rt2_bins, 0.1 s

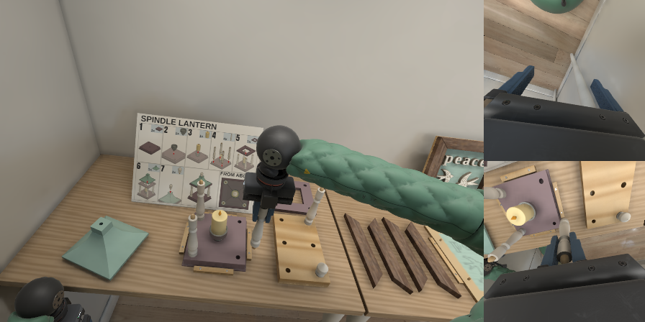R 510 -358 1053, 0 0 -100, -16 -99 0, 21. L 429 151 677, 0 0 -100, 0 100 0, 110. Camera 108 -199 1528, 79 -17 -59, -13 -98 12

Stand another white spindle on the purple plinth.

0 127 137 123 128 128 128 255 128 128 128 128 128 128 0
